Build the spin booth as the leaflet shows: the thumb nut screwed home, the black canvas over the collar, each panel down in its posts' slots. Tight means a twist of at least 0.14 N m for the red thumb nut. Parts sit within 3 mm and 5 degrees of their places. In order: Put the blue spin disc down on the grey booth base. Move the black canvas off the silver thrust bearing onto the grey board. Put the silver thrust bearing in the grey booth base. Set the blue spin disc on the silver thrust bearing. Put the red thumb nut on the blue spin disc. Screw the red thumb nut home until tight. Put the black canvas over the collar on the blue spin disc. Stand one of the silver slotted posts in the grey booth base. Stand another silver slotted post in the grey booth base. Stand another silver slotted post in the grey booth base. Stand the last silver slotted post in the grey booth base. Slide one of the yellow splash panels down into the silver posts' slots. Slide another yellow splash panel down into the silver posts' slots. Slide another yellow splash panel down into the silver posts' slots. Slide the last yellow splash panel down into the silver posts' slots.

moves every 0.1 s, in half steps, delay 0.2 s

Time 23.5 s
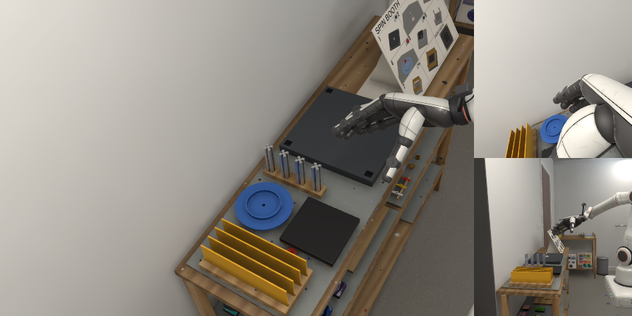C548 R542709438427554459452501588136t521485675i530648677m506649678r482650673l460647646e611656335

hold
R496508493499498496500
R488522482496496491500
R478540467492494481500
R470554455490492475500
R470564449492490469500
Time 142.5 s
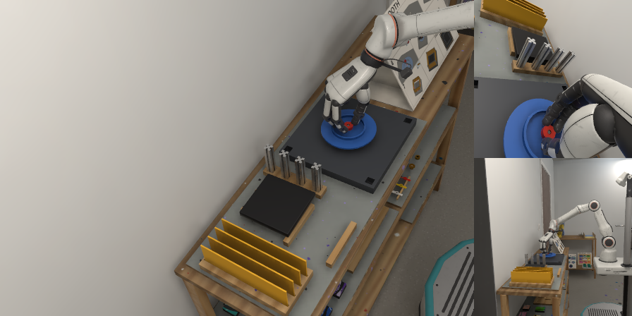C548 R546768518503600498403502477017t519546676i534584678m508584677r486557587l470557578e646661473

R503504497502552501500
R503504497502544501500t506515496r499501496l500501497
R503504497504536499500
R503504497502534499500
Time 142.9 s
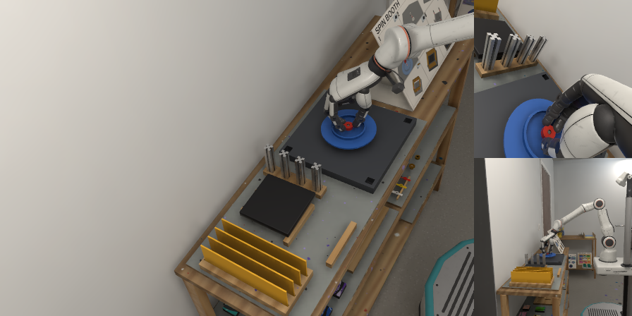C548 R546768518501600498402502517016t519546676i534584678m508584677r486558583l470558575e653658465

R503506495502532499500r500502499l500501499
R503506495502532499500
R502506494501532498500
R502506494501532498500
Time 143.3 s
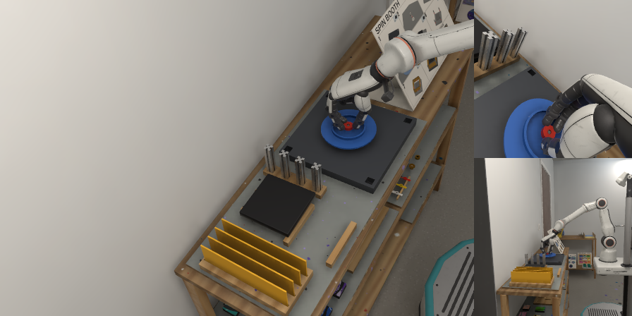C548 R546768518501600499409502541016t519546676i534584678m508584677r486560580l469559573e656657461

R502506494501534498500t507515496r499501499
R502506494501534498500
R502506494501534498500
R502506494501534498500
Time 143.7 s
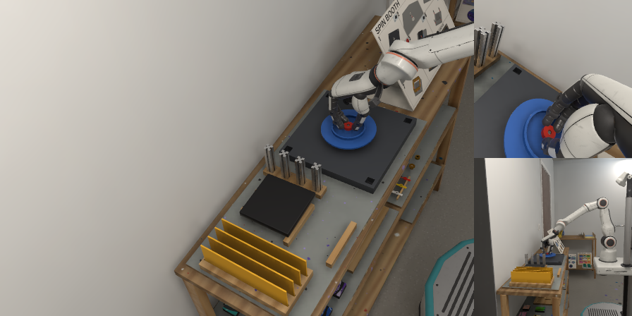C548 R546768518501600499422502563016t519546676i534584678m508584677r486561580l469559572e657656460

R502506494501536498500t508515496i498492497
R502506494501540498500
R500506494501556498500
R499506496501574498500
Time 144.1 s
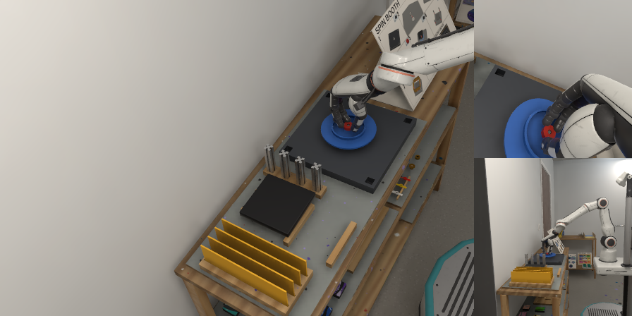C548 R546768518501600499441501581016t519547676i534584678m508585678r485561579l469559572e655657459

R497506495501588496500
R497506495501594496500
R497506497499598496500
R497506497499598496500
